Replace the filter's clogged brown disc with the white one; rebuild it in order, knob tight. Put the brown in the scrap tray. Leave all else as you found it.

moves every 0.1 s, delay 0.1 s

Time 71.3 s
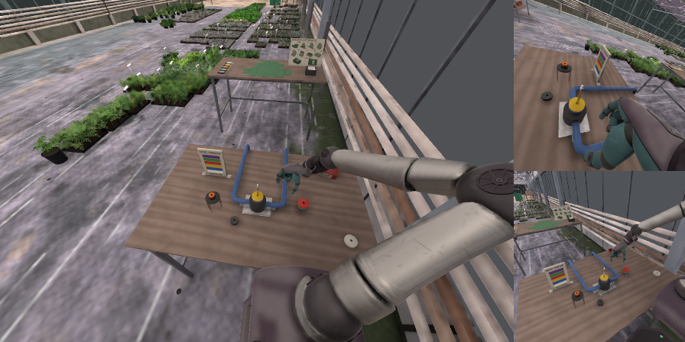C548 R529647362482596480427500568042t515507624i515586626m507543574r490540566l479540559e595554287

R436470502500486501500
R439479502500487500500
R449495500500488500500
R463512500500491500500
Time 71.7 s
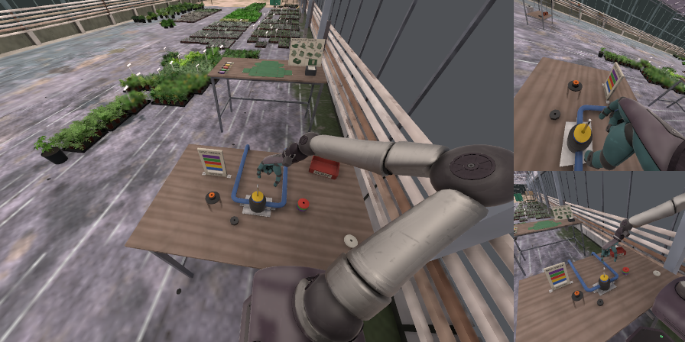C548 R509638363485596477417500556042t515507624i515586626m507543574r490540566l479539560e587551295

R479531499500494501500
R490545500
R497554499500498500500
R499557499
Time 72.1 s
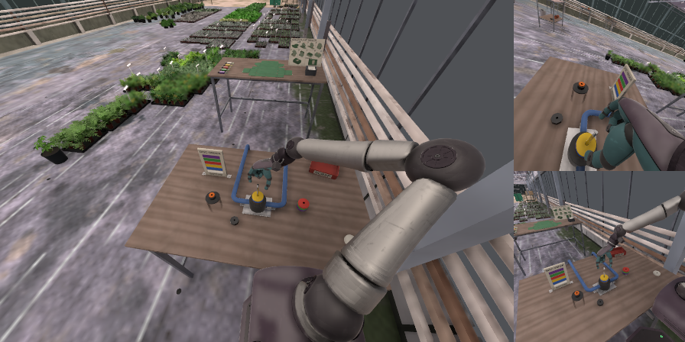C548 R502646363486596476413500550042t515507624i515586626m507543574r490540566l479539560e585556304

R500551498
R500543498
R501532499
R500523499
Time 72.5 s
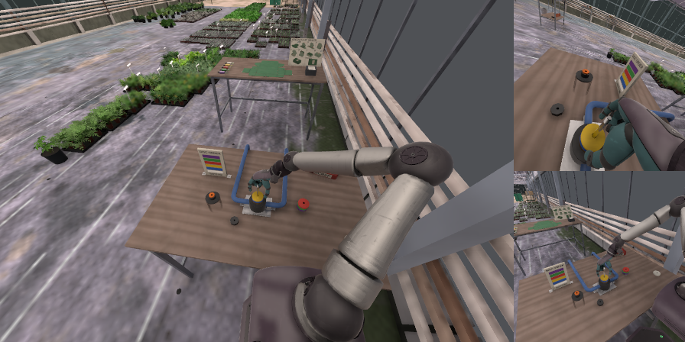C548 R502664363487596475413501549042t515507624i515586626m507543574r490540566l479539560e586564313

R501514499
hold
hold
Rt500506500i500495500
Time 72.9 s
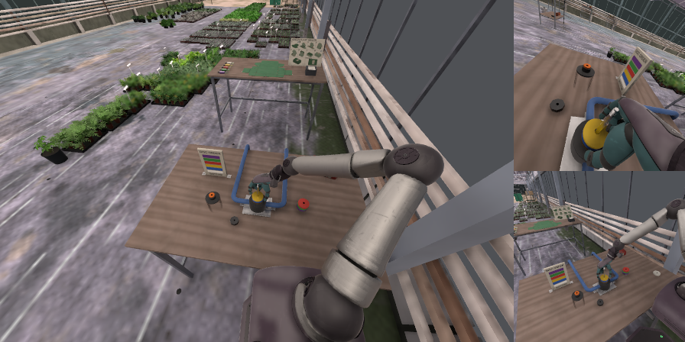C548 R502669363487596476413501549042t515507624i515586626m507543574r490540566l479539560e586568316

Rt500512500i500489500
R500499499i500489500
Rt500505500i500494500
Ri501495499m500500499r500500499l500500499
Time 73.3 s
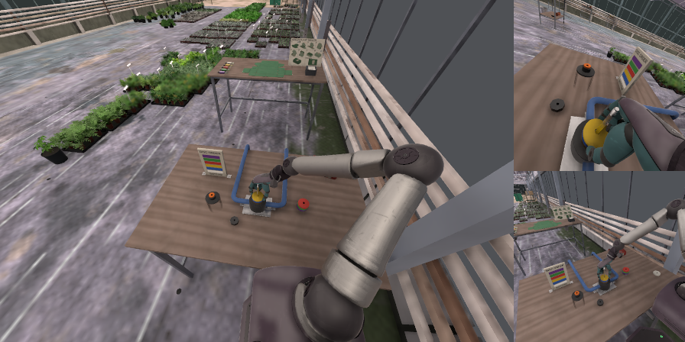C548 R502669363487596476413501549031t515515624i514579626m507543574r490540566l479539560e586568316

Rt501510498i502489498m500500497r500500497l501500497
Rt501516497i502484497
Rm500500497r500500497l501501497
Rt501519497i501482497m500500497r500500497l501500497
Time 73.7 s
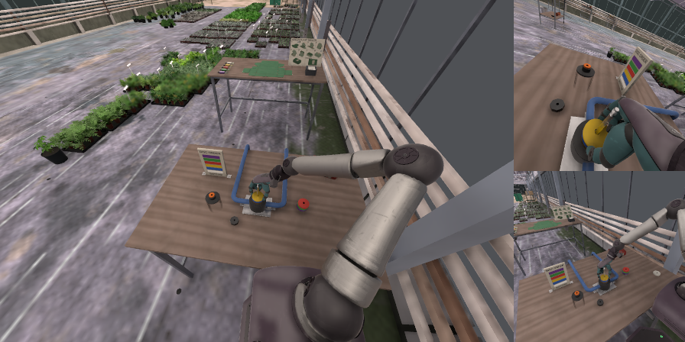C548 R502669363487596476413501549030t515515624i515577625m507543571r490540563l479539557e586568316

Rm500500497
Ri502482497m500500497r500500497l500500498
Rm500500497r500500497l500500498
hold
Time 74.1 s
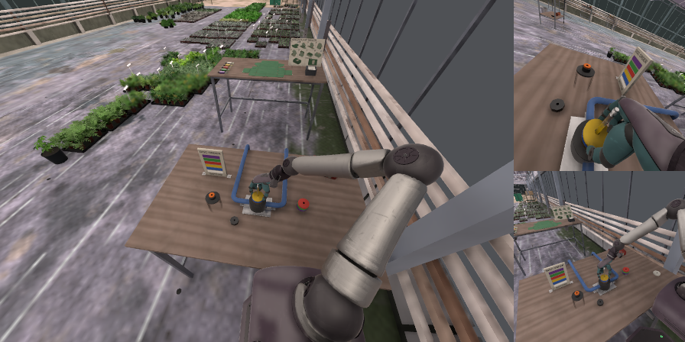C548 R502669363487596476413501549030t515515624i515577625m507543568r491540560l479539554e586568316

R500495499m500500497r500501498l500501498
R500488499
R500476499
R500463499m500501498r499501499l500501499
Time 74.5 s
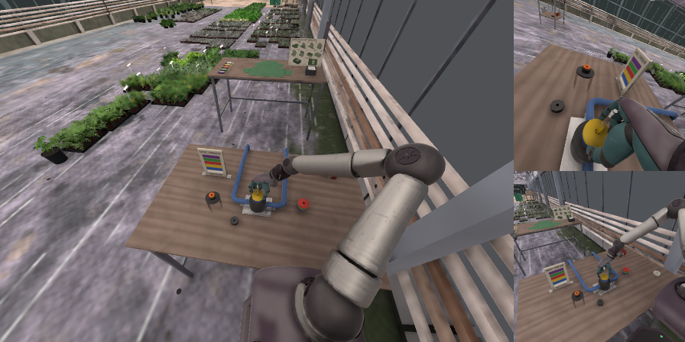C548 R502667363487596476413501549030t515515624i515577625m507543564r491541558l479540552e586567315

R501453499
R500447499
R501447498m500501500r500501499l500501499
R501450498500501500500
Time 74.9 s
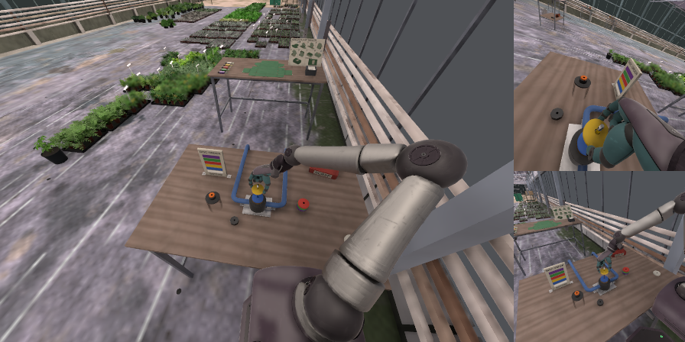C548 R502652363487596476413501549030t515515624i515577625m507544563r490541557l478541551e585560309

R506460498500502500500
R515472498500504501500
R528488498500507501500
R543503497500510501500
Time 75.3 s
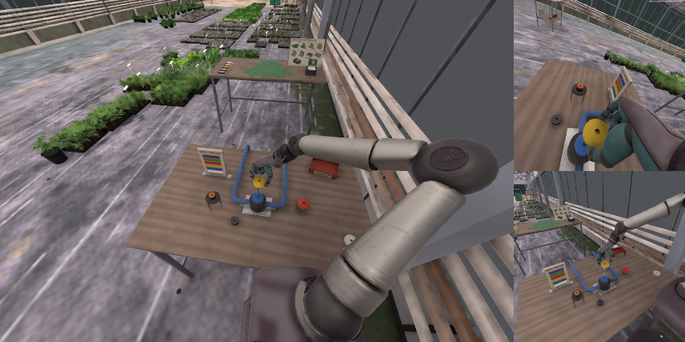C548 R505640363486596477414500551031t515515624i515577625m507545563r490542556l478542551e584553301

R554516497500512500500
R560525496500514500500
R562531496500515500500
R562535496500515500500
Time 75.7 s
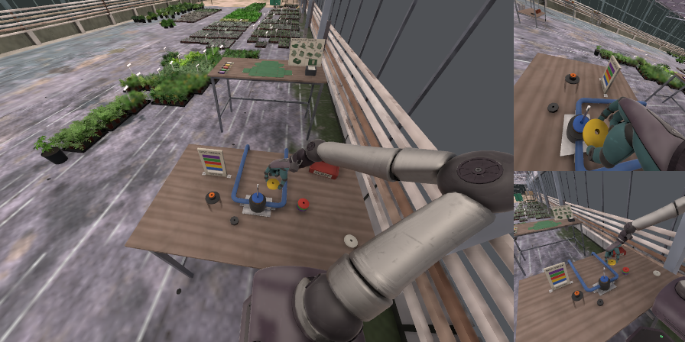C548 R521645363483596479422500563031t515515624i515577625m507545563r490542556l478542551e591553293

R561537496500515500500
R560539496500515499500
R558541495500515499500
R556543496500515499500
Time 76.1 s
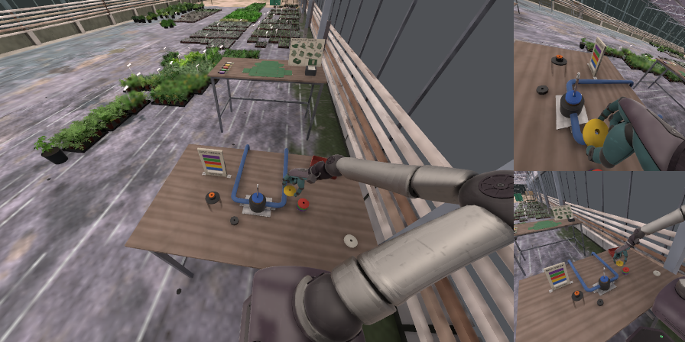C548 R540657362479596482434500575031t515515624i515577625m507545563r490542556l478542551e600558287

R550543496500515500500
R541540497500513500500
R529534497500510500500
R516526498
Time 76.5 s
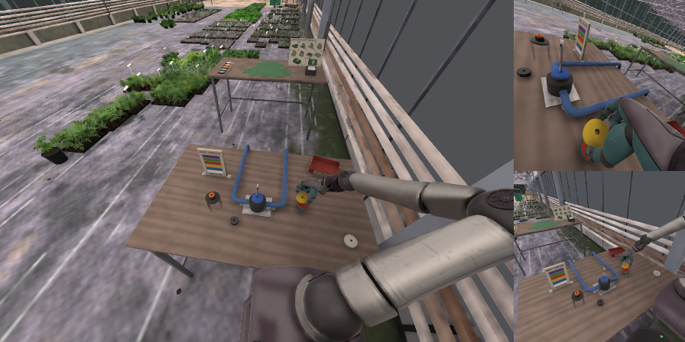C548 R555671361476596485446500584031t515515624i515577625m507545563r490542556l478542551e607565283

R507518498
R502514499500501499500
R500509499
R499505499
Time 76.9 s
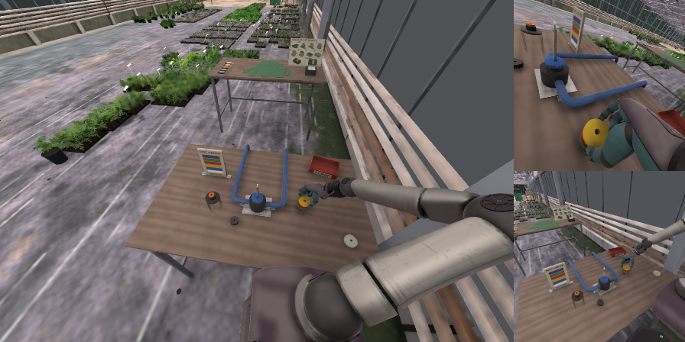C548 R559677361476596486449500586031t515515624i515577625m507545563r490542556l478542551e610570284

hold
hold
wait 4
R500499499501499500500t501509499i501491499
Rt499500500i500499500
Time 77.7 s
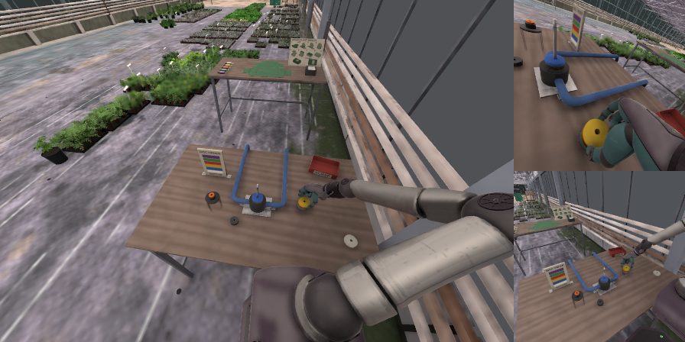C548 R558678361476596486449500586031t515515624i515577625m507545563r490542556l478542551e611570285

Rt500498500i500502500
R499499499500501500500t500496500i500504500
Rt500492500i500509500m500499503r500499502l500499501
R499497499t500492500i500509500m500499506r500497503l501497503
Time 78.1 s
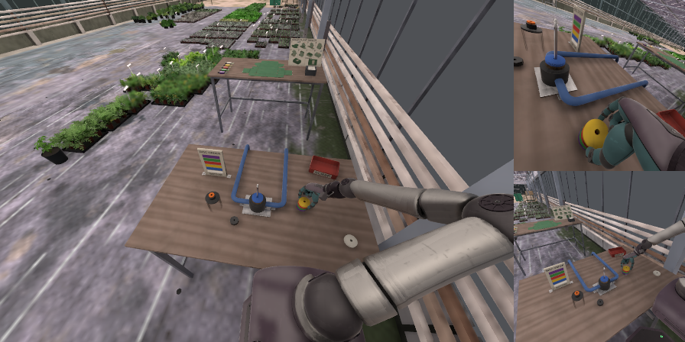C548 R558678361476596486449500586036t515512624i515581625m507545563r490542556l478542551e611571284

R499490499500500500500t500495500i500505500m500498507r500499506l500499504
R498480499500499500500t501500500i500499500m500499507l500499503
R491465500500495500500t500502500i500498500m500500505r500500503l500500506
R482453501500491500500r500500502
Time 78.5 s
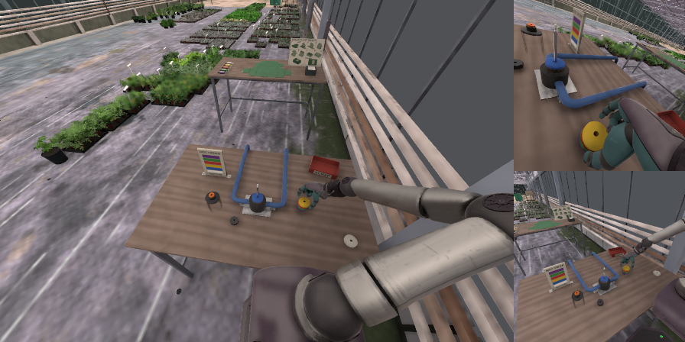C548 R558675361476596486449500586043t515506624i515586625m507543572r490541562l478540555e610569283

R468447501500487500500r500500502
R457446501500486500500m500500501r500500502
R446450501500485500500r500500502
R440454501500484500500r500500502
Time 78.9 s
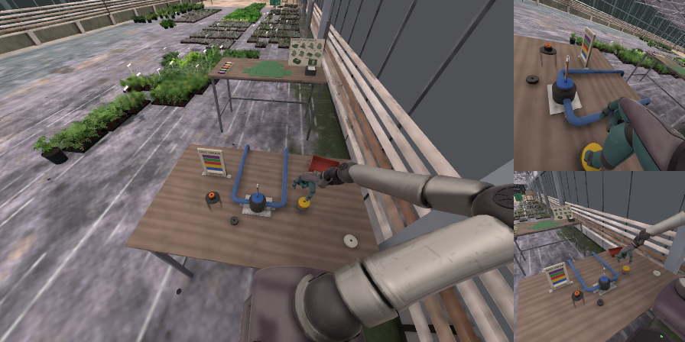C548 R548658362479596483438500579042t515508624i515586625m507543574r490540564l478540559e604560282

R436459501500484500500
R434463502500484500500e476488522
R431467502500484501500
R430472502500485501500
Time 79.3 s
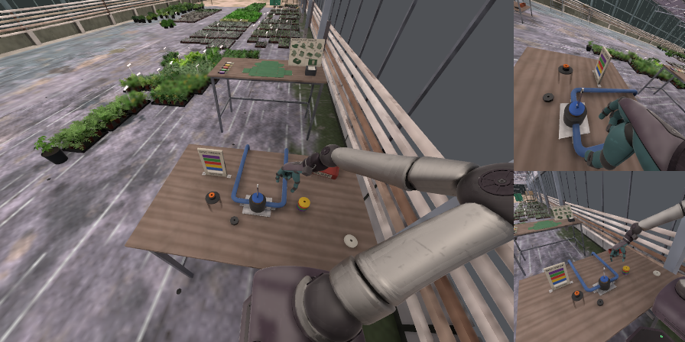C548 R528645362482596480425500566042t515508624i515586625m507543574r490540566l478540559e595553287

R432481501500486501500
R438490501500487500500
R454504500500490500500
R470518500500493500500
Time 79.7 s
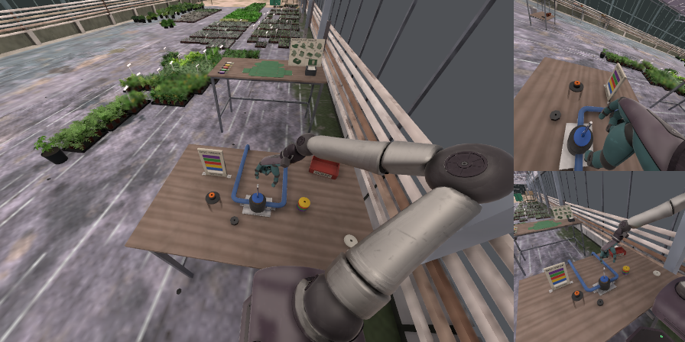C548 R508640363486596477416500554042t515508624i515586625m507543574r490540566l478540559e587552297

R485534499500496501500
R494546499
R498555499
R500557499
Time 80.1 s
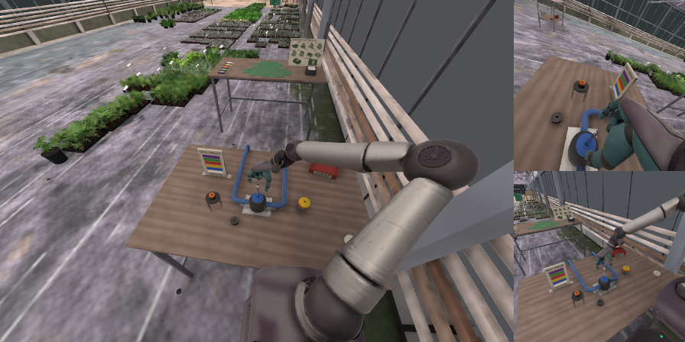C548 R502651363486596476413500550042t515508624i515586625m507543574r490540566l478540559e585557306

R501552498
R501544498
R501533498
R500523498
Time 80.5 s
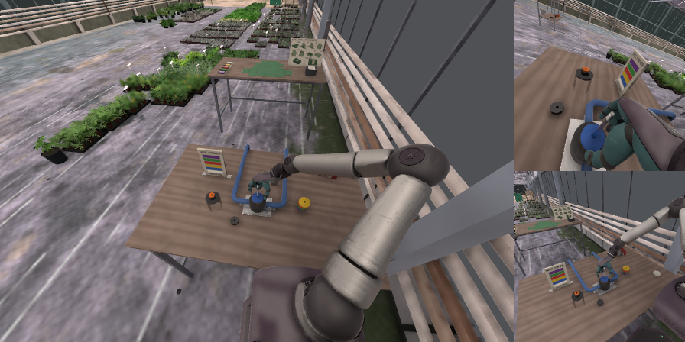C548 R502667363486596476413500549042t515508624i515586625m507543574r490540566l478540559e587567314

R500514499
hold
hold
Rt500506500i500494500
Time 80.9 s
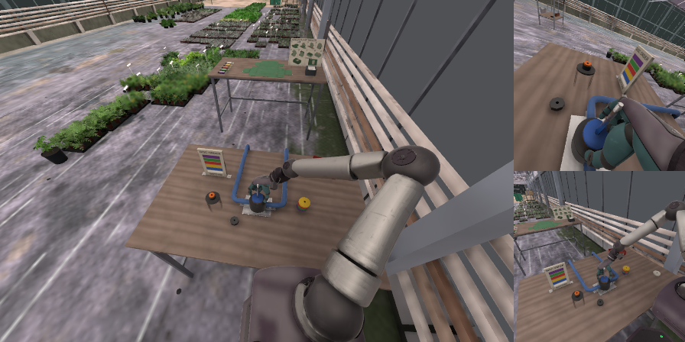C548 R502672363486596476413500550042t515508624i515586625m507543574r490540566l478540559e587570317

Rt500512500i500488500
Rt500512500i500488500
Rt500501500i500499500
Rt501504499i501494499m500500499r500500499l501500499
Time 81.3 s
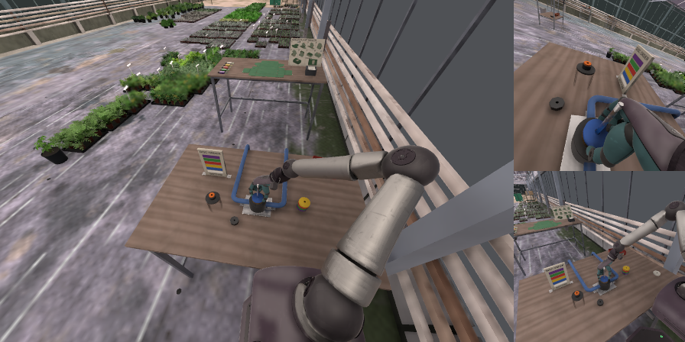C548 R502672363486596476413500550031t515515625i515579626m507543574r490540566l478540559e587570317

Rt501511498i501488498m500500497r500500497l501500498
Rt501516498i502483497l501500497
Ri502485498m500500497r500500497
Rt501518497i502482497m500500497r500500497l500500498
Rm500500497r500500497l500500498
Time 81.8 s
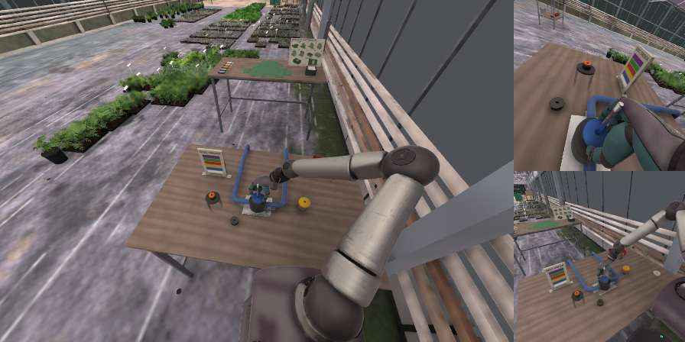C548 R502672363486596476413500550030t515515624i515577625m507543571r490540563l479540557e587570317

Rm500500497r500500497l500500498
Rm500500497r500500497l500501498
hold
Rm500500497r500501498l500501498
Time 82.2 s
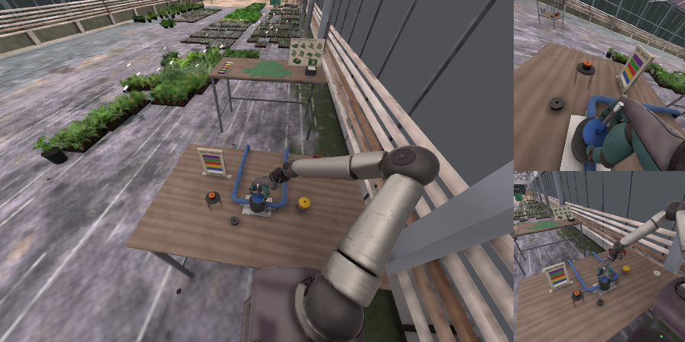C548 R502672363486596476413500550030t515515624i515577625m507544567r490540559l479540554e587570317

hold
R501499499
Rm500501498r499501499l500501498
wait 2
R501491499r500501499
R501482499
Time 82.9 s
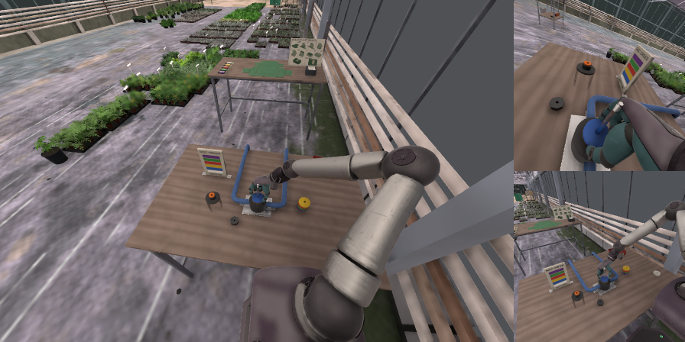C548 R502672363486596476413500550030t515515624i515577625m507545563r490542557l478542551e587570317

R501468499
R500457499
R500449499
R500445499
